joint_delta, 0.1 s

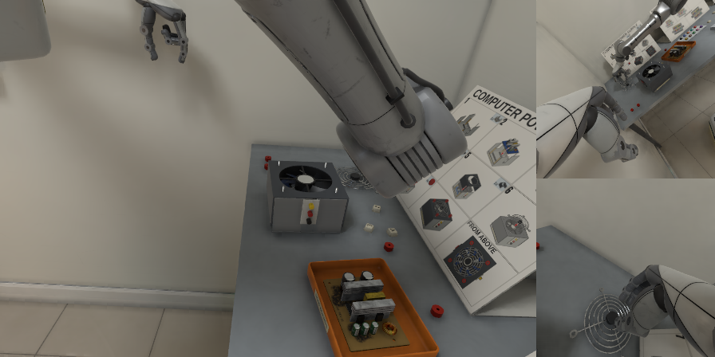R joints 40 25 -42 69 40 -47 6, 759 -155 63, 4 2 -100, 86 52 4, 30, tips 15 28 134, 26 73 135, 7 74 135, -11 44 71. L joints 25 74 -34 136 71 -56 5, 497 256 272, 0 0 -100, -56 83 0, 31, tips 13 -18 134, 16 -84 136, 7 -47 80, -11 -43 71. Torso joints 849. Base. Camera -1 -447 438, 69 52 -50, 63 -77 7

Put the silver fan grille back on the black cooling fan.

R497489498476492517499500t500501500i500500500r500500500 L500500500500500500500499t500500500i500500500m500500500r500500500
